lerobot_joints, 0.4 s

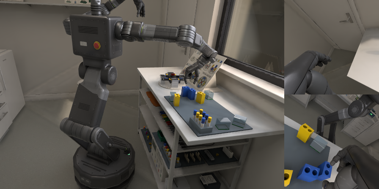R joints 59 94 -84 74 -58 96 38, 195 -591 945, -3 -1 -100, -47 89 1, 25, tips 15 19 124, 15 75 125, 6 43 74, -9 40 66, -21 39 60. L joints 106 -4 -57 68 55 -111 59, 499 -70 1339, 0 0 -100, -100 0 0, 96, tips 15 12 123, 21 -106 124, 4 -106 125, -13 -107 122, -28 -104 102. Torso joints 377. Base. Camera -1015 -754 1367, 84 36 -41, 41 -91 4
{"right_j1.pos": 58.8, "right_j2.pos": 93.7, "right_j3.pos": -84.3, "right_j4.pos": 74.0, "right_j5.pos": -58.2, "right_j6.pos": 96.3, "right_j7.pos": 37.6, "right_grip.pos": 26, "right_thumb_x.pos": 15.1, "right_thumb_y.pos": 19.1, "right_thumb_z.pos": 124.0, "right_index_x.pos": 15.2, "right_index_y.pos": 74.7, "right_index_z.pos": 125.1, "right_middle_x.pos": 6.5, "right_middle_y.pos": 43.5, "right_middle_z.pos": 74.2, "right_ring_x.pos": -9.5, "right_ring_y.pos": 40.3, "right_ring_z.pos": 66.2, "right_little_x.pos": -21.3, "right_little_y.pos": 38.9, "right_little_z.pos": 60.1, "left_j1.pos": 105.9, "left_j2.pos": -3.5, "left_j3.pos": -56.8, "left_j4.pos": 68.0, "left_j5.pos": 55.3, "left_j6.pos": -110.6, "left_j7.pos": 58.7, "left_grip.pos": 100, "left_thumb_x.pos": 15.1, "left_thumb_y.pos": 12.0, "left_thumb_z.pos": 123.1, "left_index_x.pos": 21.1, "left_index_y.pos": -105.7, "left_index_z.pos": 124.2, "left_middle_x.pos": 4.0, "left_middle_y.pos": -106.2, "left_middle_z.pos": 125.3, "left_ring_x.pos": -12.5, "left_ring_y.pos": -106.9, "left_ring_z.pos": 121.5, "left_little_x.pos": -28.1, "left_little_y.pos": -104.4, "left_little_z.pos": 102.2, "t1.pos": 377.4, "forward.pos": 0.0, "left.pos": 0.0, "turn_left.pos": 0.0}

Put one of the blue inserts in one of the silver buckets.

{"right_j1.pos": 56.3, "right_j2.pos": 94.8, "right_j3.pos": -86.2, "right_j4.pos": 72.5, "right_j5.pos": -61.7, "right_j6.pos": 96.4, "right_j7.pos": 23.2, "right_grip.pos": 26, "right_thumb_x.pos": 15.2, "right_thumb_y.pos": 18.8, "right_thumb_z.pos": 124.0, "right_index_x.pos": 15.2, "right_index_y.pos": 74.9, "right_index_z.pos": 125.1, "right_middle_x.pos": 6.5, "right_middle_y.pos": 44.1, "right_middle_z.pos": 74.0, "right_ring_x.pos": -9.3, "right_ring_y.pos": 40.0, "right_ring_z.pos": 65.8, "right_little_x.pos": -21.1, "right_little_y.pos": 38.9, "right_little_z.pos": 60.2, "left_j1.pos": 105.9, "left_j2.pos": -3.5, "left_j3.pos": -56.8, "left_j4.pos": 68.0, "left_j5.pos": 55.3, "left_j6.pos": -110.6, "left_j7.pos": 58.7, "left_grip.pos": 100, "left_thumb_x.pos": 15.1, "left_thumb_y.pos": 12.0, "left_thumb_z.pos": 123.1, "left_index_x.pos": 21.1, "left_index_y.pos": -105.7, "left_index_z.pos": 124.2, "left_middle_x.pos": 4.0, "left_middle_y.pos": -106.2, "left_middle_z.pos": 125.3, "left_ring_x.pos": -12.5, "left_ring_y.pos": -106.9, "left_ring_z.pos": 121.5, "left_little_x.pos": -28.1, "left_little_y.pos": -104.4, "left_little_z.pos": 102.2, "t1.pos": 377.4, "forward.pos": 0.0, "left.pos": 0.0, "turn_left.pos": 0.0}
